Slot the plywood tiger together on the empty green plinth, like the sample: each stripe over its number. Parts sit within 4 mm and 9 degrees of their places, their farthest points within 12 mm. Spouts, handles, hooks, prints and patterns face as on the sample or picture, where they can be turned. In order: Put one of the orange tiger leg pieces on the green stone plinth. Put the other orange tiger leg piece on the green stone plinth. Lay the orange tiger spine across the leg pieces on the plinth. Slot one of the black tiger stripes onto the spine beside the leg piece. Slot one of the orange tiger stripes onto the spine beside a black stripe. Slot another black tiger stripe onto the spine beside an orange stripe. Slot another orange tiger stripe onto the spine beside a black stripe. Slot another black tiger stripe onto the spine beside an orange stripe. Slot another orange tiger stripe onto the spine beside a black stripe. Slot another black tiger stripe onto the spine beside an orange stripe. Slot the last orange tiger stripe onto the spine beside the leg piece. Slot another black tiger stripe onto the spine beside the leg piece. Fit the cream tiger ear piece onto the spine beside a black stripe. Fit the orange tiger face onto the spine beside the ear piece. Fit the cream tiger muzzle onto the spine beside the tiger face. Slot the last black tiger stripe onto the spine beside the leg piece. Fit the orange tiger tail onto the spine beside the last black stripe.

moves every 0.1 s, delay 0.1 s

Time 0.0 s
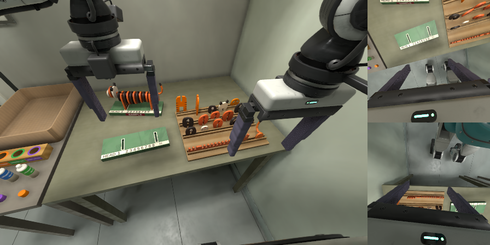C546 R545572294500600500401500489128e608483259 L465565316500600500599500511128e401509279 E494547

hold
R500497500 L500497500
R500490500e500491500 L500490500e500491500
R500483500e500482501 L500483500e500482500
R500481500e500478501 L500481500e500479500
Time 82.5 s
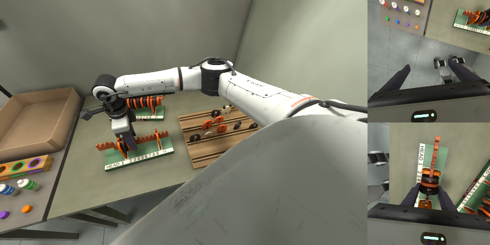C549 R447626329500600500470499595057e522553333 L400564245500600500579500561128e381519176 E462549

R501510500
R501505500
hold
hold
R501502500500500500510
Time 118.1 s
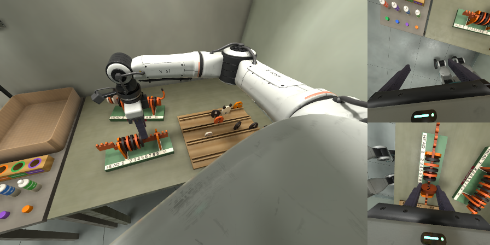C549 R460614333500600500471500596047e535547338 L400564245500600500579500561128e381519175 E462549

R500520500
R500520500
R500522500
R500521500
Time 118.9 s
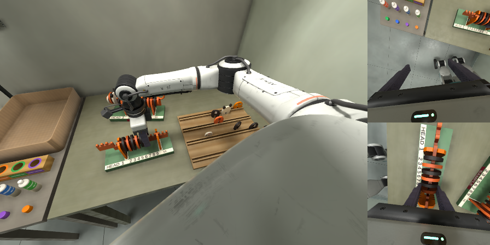C549 R460628333500600500471500596047e535553337 L400564245500600500579500561128e381519176 E462549

hold
R502502500500500500510
R502500500
hold
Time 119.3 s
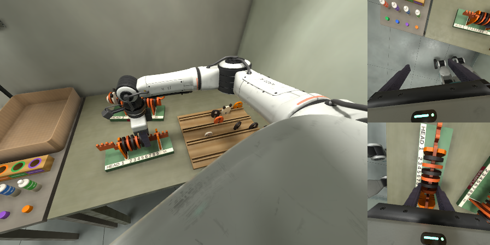C549 R460627333500600501471499596047e535553337 L400564245500600500579500561128e381519175 E462549

R500500500
hold
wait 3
R500492500
R500483500
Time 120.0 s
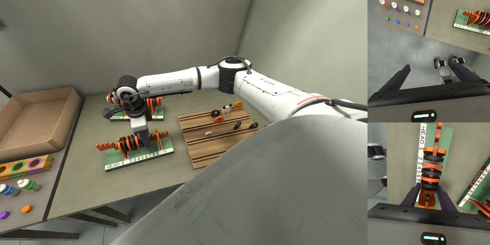C549 R461627333500600500471500596057e535552337 L400564245500600500579500561128e381519175 E462549

R500474500
R501467501
R506468503500502499500
R513474507500504499500
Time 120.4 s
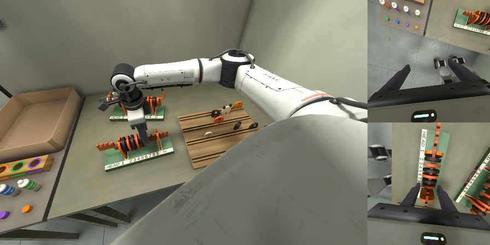C549 R461615333500600501471499596057e536546338 L400564245500600500579500561128e381519176 E462549

R523483514500508500500
R531491519500514500500e533491505
R531497518500517500500e531494503
R527500515499518500500
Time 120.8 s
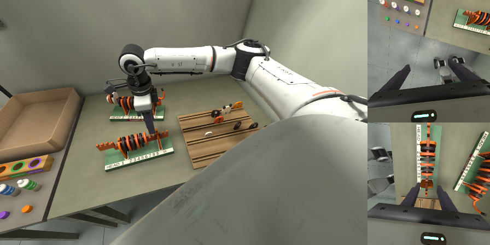C549 R472608340500600501487499599057e549542340 L400564245500600500579500561128e381519175 E462549

R525502514499519499500
R524504514500519499500
R523504513500519500500
R524503513500519500500
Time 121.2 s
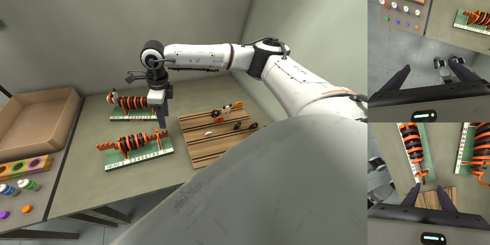C549 R482609345500600500512500599057e556543340 L400564245500600500579500561128e381519175 E462549

R524503514500518500500
R523504514500518500500
R523504513500519499500
R523504513500519499500
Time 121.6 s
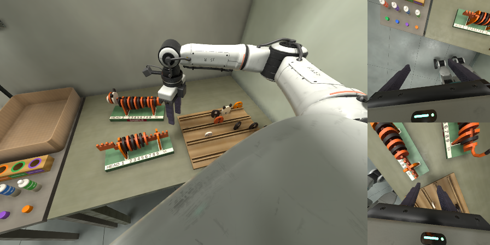C549 R494611352500600500544500590057e568544338 L400564245500600500579500561128e381519175 E462549

R523504514500519500500
R523504514500519500500
R524504513500518500500
R524503513500518500500
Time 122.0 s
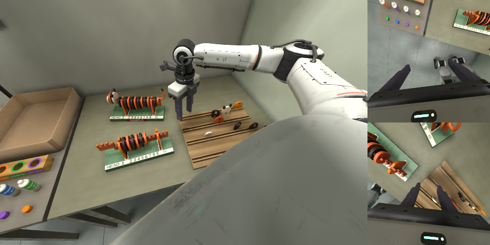C549 R503612357500600499566500576057e574544336 L400564245500600500579500561128e381519175 E462549

R523503514500519500500
R523504514500519500500
R523504513501519500500
R523504513501519499500
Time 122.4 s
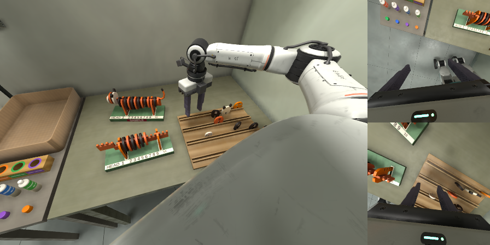C549 R515614364500600499586501550057e584543333 L400564245500600500579500561128e381519175 E462549

R523503514500518499500
R523504514500518500500
R524504513500519500500
R525504514500519500500
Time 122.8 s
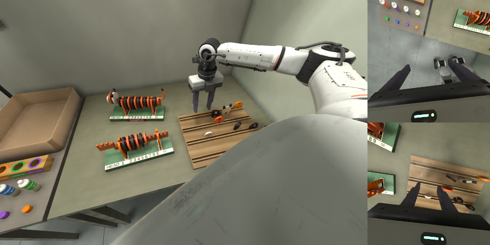C549 R525616370500600500597500524057e589543330 L400564245500600500579500561128e381519175 E462549

R527504516500518500500
R530506517500516500500
R529508517501512500500
R526510515501508500500
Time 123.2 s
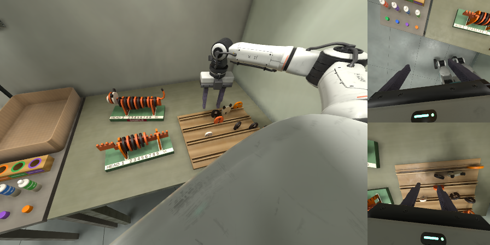C549 R537618377500600499600500497057e594543327 L400564245500600500579500561128e381519175 E462549

R518510510500504500500
R510509506
R504506503
hold
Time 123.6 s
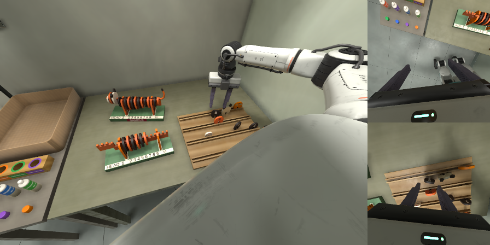C549 R544622381499600499600501492057e595543326 L400564245500600500579500561128e381519175 E462549

hold
hold
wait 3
R499507500
R499515499
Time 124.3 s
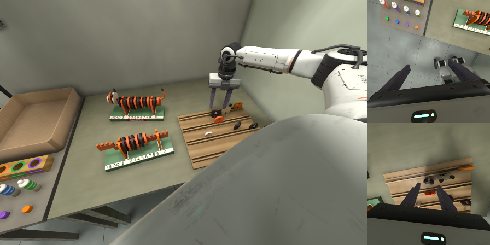C549 R544623381499600500600501492057e594543327 L400564245500600500579500561128e381519175 E462549

R500522499
R500525500e495504503
R500526500e495503503
R499523501
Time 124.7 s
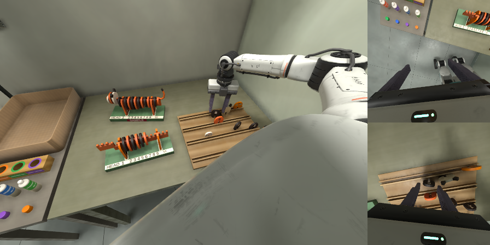C549 R544633381500600499600500492057e592545328 L400564245500600500579500561128e381519175 E462549

R500518500
R500512500
R500506500
hold
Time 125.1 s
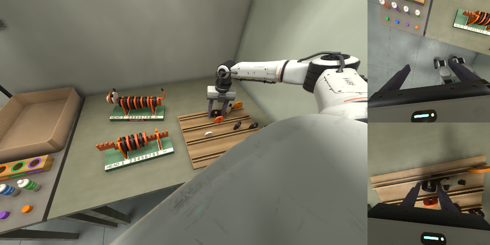C549 R544640381500600500600500492057e591547328 L400564245500600500579500561128e381519175 E462549

hold
R500499500500500499460
R500500500500500499460
R500500500500500500460
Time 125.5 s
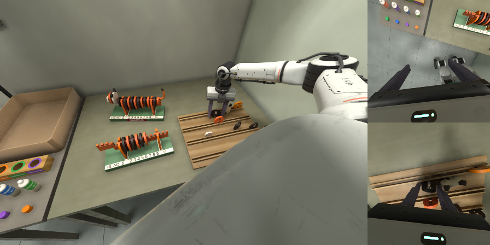C549 R544640381500600500600500492057e591547328 L400564245500600500579500561128e381519175 E462549

hold
R500500500500500500460
R500500500500500500490
R500500500500500500490
R500500500500500500490
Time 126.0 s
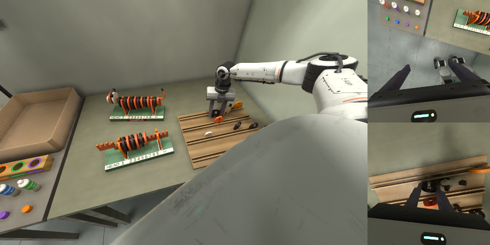C549 R544640381500600500600500492045e591547328 L400564245500600500579500561128e381519175 E462549

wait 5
R500493500
R500485500
R500476500
R498470499
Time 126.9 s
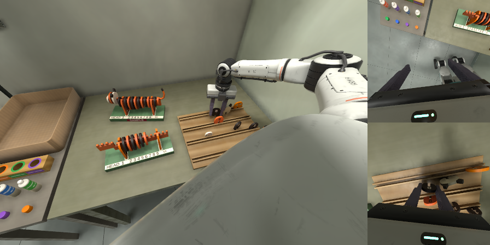C549 R544634381500600500600500492045e592545327 L400564245500600500579500561128e381519175 E462549

R493468496500498500500
R485469491500494500500
R477476486500489500500
R473483484499484500500
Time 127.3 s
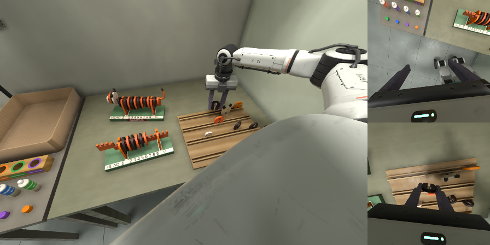C549 R538621377500600501600500501045e593542327 L400564245500600500579500561128e381519176 E462549

R474488485499482500500
R476492486500482500500
R478494487500482500500
R478495487499481500500
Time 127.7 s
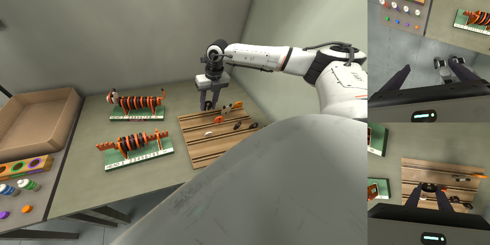C549 R527617371500600500596500529045e589543330 L400564245500600500579500561128e381519176 E462549

R478496487499481500500
R478496487500482500500
R478496487500482500500
R478497487500482500500
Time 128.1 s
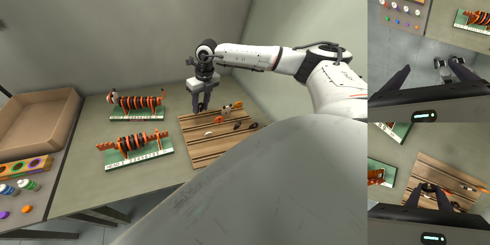C549 R517615365501600500583499555045e584543332 L400564245500600500579500561128e381519176 E462549

R478497487500482500500
R478496487500482500500e487496506
R478496487500482501500e486496506
R478497487500482501500
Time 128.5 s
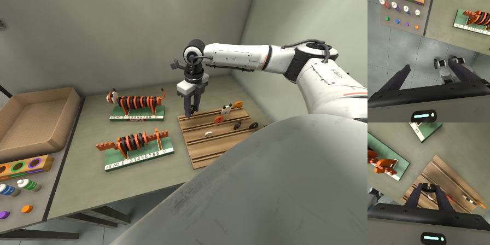C549 R507613359500600501565499576045e578543335 L400564245500600500579500561128e381519176 E462549

R479497487499482500500
R478496487500481500500
R478496487500481500500
R478497487500482500500
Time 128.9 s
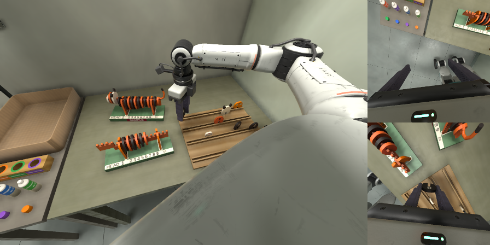C549 R498611353500600501540499592045e571543337 L400564245500600500579500561128e381519176 E462549

R478497487500482500500
R478497487500482500500
R478496487500482500500
R478496487500482500500
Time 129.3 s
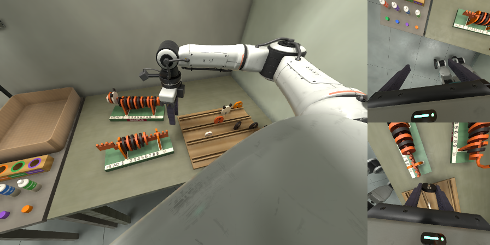C549 R488610348500600501513499599045e562543339 L400564245500600500579500561128e381519176 E462549

R478497487500482500500
R477497487500482500500
R474496485500482500500
R471496483500483501500
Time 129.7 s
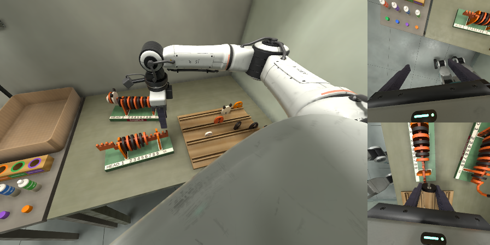C549 R477608341501600501484499599045e552543340 L400564245500600500579500561128e381519176 E462549

R471499483500488501500
R474502484500493500500
R482505489500496500500
R490507494
